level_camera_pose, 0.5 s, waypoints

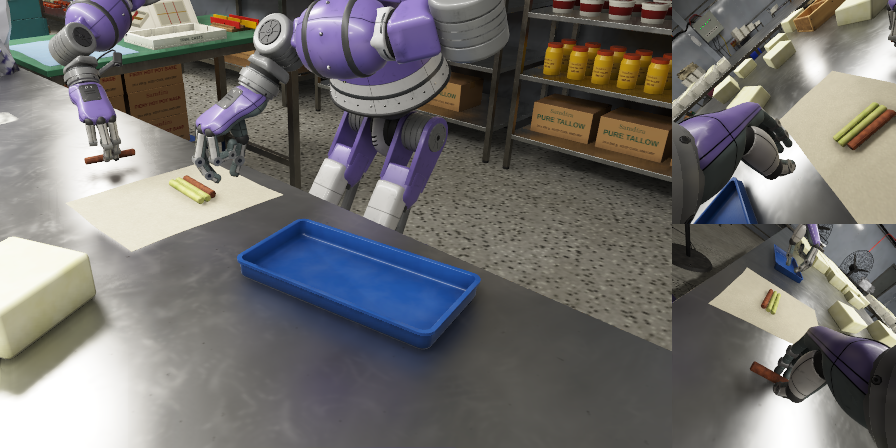R -453 437 1159, 0 100 0, 51 0 -86, 10, tips 15 32 124, 24 57 126, 7 58 125, -10 41 57. L -180 378 922, -1 100 0, 85 1 52, 18, tips 15 -30 124, 24 -63 126, 6 -63 125, -10 -40 66. Base. Camera 466, 0 46 89, 100 0 0
R387609540500600500551500414010t500500500i500500500m500500500r500500500 L455594480499600500585501552018t500500500i500500500m500500500r500500500 B500500500

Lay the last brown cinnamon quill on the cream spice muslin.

R401599531500600500513500401000t501511497i499494498m499495498r500501498 L455594481499600499585501553017r500499500
